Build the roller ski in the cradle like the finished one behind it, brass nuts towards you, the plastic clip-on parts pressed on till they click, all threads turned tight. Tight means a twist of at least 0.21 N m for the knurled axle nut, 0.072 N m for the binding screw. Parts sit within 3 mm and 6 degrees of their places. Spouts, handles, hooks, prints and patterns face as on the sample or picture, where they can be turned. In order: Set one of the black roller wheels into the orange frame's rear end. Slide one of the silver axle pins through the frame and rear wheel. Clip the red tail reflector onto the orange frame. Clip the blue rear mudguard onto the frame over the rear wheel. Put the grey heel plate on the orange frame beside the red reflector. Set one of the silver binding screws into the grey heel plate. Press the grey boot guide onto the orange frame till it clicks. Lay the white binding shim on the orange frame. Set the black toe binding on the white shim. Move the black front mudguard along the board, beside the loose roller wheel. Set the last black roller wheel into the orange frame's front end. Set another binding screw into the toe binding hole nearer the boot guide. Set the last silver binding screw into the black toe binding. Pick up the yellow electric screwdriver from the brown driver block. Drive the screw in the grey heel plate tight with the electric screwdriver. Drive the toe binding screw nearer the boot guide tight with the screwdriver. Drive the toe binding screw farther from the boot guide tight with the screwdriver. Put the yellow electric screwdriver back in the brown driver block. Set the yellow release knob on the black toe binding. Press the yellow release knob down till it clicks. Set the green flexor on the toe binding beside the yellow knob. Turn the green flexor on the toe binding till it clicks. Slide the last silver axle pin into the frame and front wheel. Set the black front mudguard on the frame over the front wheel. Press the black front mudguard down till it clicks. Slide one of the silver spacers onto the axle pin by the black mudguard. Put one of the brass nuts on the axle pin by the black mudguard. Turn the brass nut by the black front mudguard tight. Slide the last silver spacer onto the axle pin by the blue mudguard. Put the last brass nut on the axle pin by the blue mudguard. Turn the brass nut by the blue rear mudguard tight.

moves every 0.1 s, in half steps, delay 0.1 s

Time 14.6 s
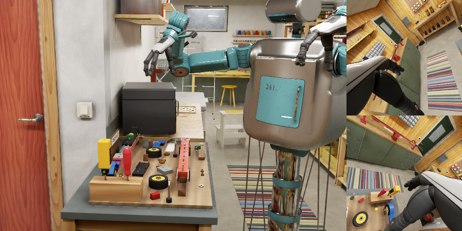C512 R490532606500600500426500433096t515488623i521606624m504606625e509531678 L596516496485598492587517545096t515512623i521394624m504394625e668530507

R500514500e499518496 L500514500e500514500
R500526500e498534493 L500526500e501526498
R501538498e496544492 L498538499e499536497
R499546497e497550495 L499544497e499542497
R498552499e499554497 L500552500e505548497
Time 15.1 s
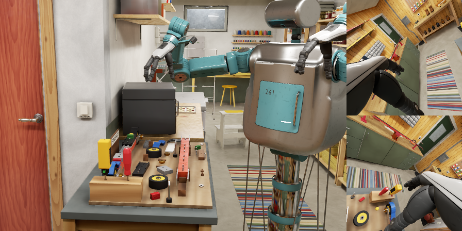C512 R490539606500600500426500433096t515488623i521606624m504606625e509537677 L596522496485599492587517545096t515512623i521394624m504394625e669535507

R500554500e498554499 L500554500e507550498
R500548500e497550497 L500548500e501546496
R500546500e497550497 L500546500e499546496
R500546500e497548497 L500546500e499546496
R500546500e497548497 L498546499e499544496
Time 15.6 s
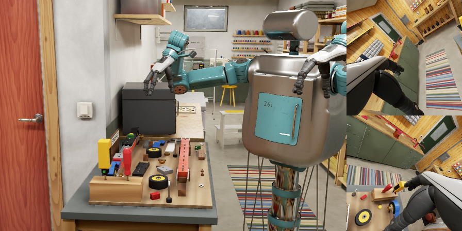C512 R489552606500600500426500433096t515488623i521606624m504606625e508551677 L596535496485598492587517545096t515512623i521394624m504394625e669547506

R500542500e496544494 L500542500e497542495
R500542500e496546494 L500542500e497542495
R498544499e495546496 L500544500e499542496
R498546499e495546496 L500544500e499542496
R500540500e493544496 L501540498e497540495
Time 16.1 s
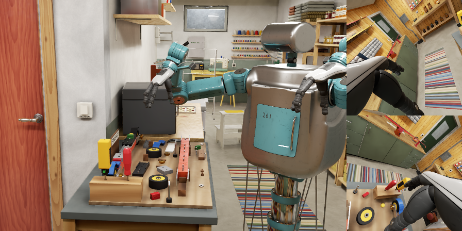C512 R489564606500600500426500433096t515488623i521606624m504606625e507563676 L596547496485599492588517545096t515512623i521394624m504394625e669559505

R500542500e493546496 L501542498e497542495
R500542500e494546494 L500544500e497542495
R500544500e493546496 L499544502e497542495
R500544500e493546496 L500544500e498542493
R500544500e493548496 L500546500e498544493
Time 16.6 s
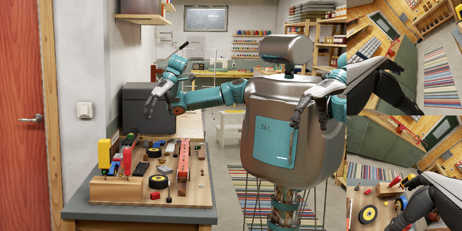C512 R489576606500600500426500433096t515488623i521606624m504606625e506575675 L596559496485598492587517545096t515512623i521394624m504394625e669570503

R502542501e493546496 L500544500e500542494
R502538501e492542493 L502536501e498536493
R501528503e489538488 L502526501e492532491
R499516502e492524491 L501516503e494520494
R500506500 Le499506497
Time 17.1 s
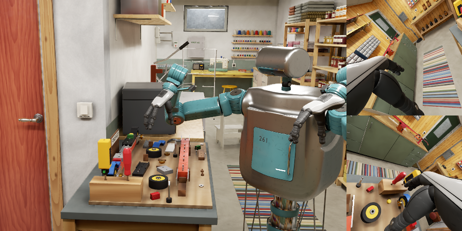C512 R489585606500600500426500433096t515488623i521606624m504606625e504587673 L596568496484598492587517545096t515512623i521394624m504394625e668581501

hold
hold
hold
hold
hold
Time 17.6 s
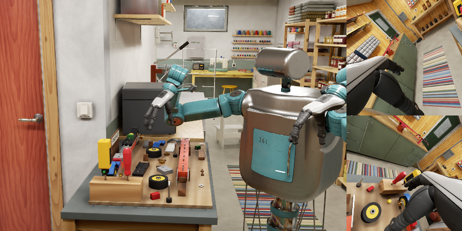C512 R489585606500600500426500433096t515488623i521606624m504606625e503588673 L596568496485598492587517545096t515512623i521394624m504394625e668582501

hold
R500500500i501500500
Ri502500500m501500500
Rm502500500
Ri502500500m502500500
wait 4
Re498488512
Re498468533
Re500454546
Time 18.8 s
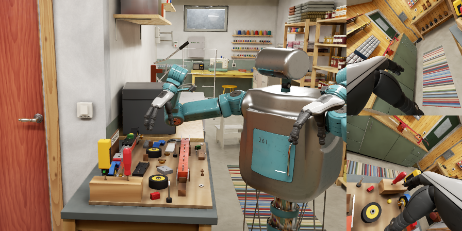C512 R490585606500600500426500433096t515488623i524605624m506606625e503587674 L596568496485598492587517545096t515512623i521394624m504394625e668582501

Re502450545
Re504452539
Re505454535
Re506458532
Re508460528
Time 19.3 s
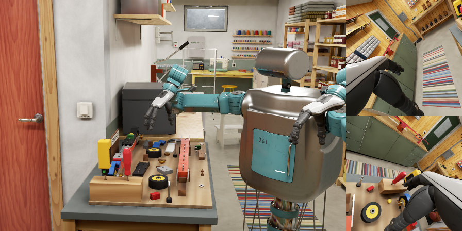C512 R490585606500600500426500433096t515488623i524605624m506606625e503575684 L596568496485598492587517545096t515512623i521394624m504394625e668582501

Re508462526
Re509462524
Re509460518
Re510464516 Le500502500
Re510466514 Le500502500
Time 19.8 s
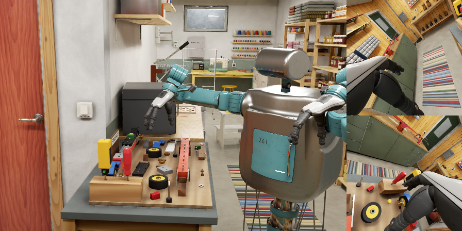C512 R490585606500600500426500433096t515488623i524605624m506606625e506565690 L596568496485599492587517545096t515512623i521394624m504394625e668582501

hold
Re504488506
hold
hold
hold
